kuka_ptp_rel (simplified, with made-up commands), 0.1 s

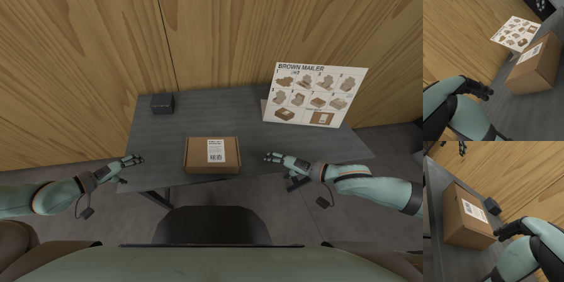R joints -7 89 -29 137 43 -9 20, 303 -237 938, 24 25 -94, 60 72 34, 81, tips 13 -11 103, 18 89 104, 3 90 105. L joints 62 105 -119 136 -83 -33 161, 290 287 937, 32 -27 -91, -69 58 -42, 81, tips 13 10 103, 18 -89 104, 4 -90 106. Torso joints 308. Base. Head 0 53. Camera 96 0 1425, 55 0 -83, 0 -100 0

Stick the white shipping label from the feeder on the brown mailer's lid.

R: PTP_REL {A1 -9.28, A2 -1.37, A3 7.51, A4 -1.31, A5 -2.10, A6 4.27, A7 -0.29}
